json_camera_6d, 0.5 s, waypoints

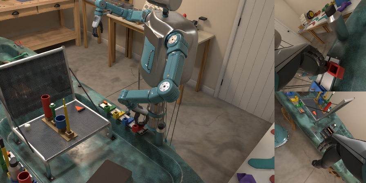R -296 -451 2007, 11 66 75, -55 67 -51, 44, tips 15 17 125, 23 76 125, 7 76 126. L 23 192 1577, -6 83 56, -96 9 -25, 24, tips 16 -25 125, 24 -64 125, 7 -63 125. Base. Camera 1066, 6 -83 -55
{"right": {"position": [-0.296, -0.451, 2.007], "rotation": [0.831, 0.353, -0.431, -0.546, 0.667, -0.507], "gripper": 0.044, "thumb": [0.015, 0.017, 0.125], "index": [0.023, 0.076, 0.125], "middle": [0.007, 0.076, 0.126]}, "left": {"position": [0.023, 0.192, 1.577], "rotation": [0.255, 0.552, -0.794, -0.965, 0.093, -0.246], "gripper": 0.024, "thumb": [0.016, -0.025, 0.125], "index": [0.024, -0.064, 0.125], "middle": [0.007, -0.063, 0.125]}, "base": [0.000, 0.000, 0.000]}

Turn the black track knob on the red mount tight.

{"right": {"position": [-0.296, -0.451, 2.006], "rotation": [0.830, 0.354, -0.430, -0.547, 0.666, -0.507], "gripper": 0.044, "thumb": [0.015, 0.017, 0.125], "index": [0.023, 0.076, 0.125], "middle": [0.007, 0.076, 0.126]}, "left": {"position": [0.023, 0.194, 1.577], "rotation": [0.966, 0.189, -0.176, -0.251, 0.527, -0.812], "gripper": 0.031, "thumb": [0.016, -0.021, 0.125], "index": [0.024, -0.067, 0.125], "middle": [0.007, -0.066, 0.125]}, "base": [0.000, 0.000, 0.000]}
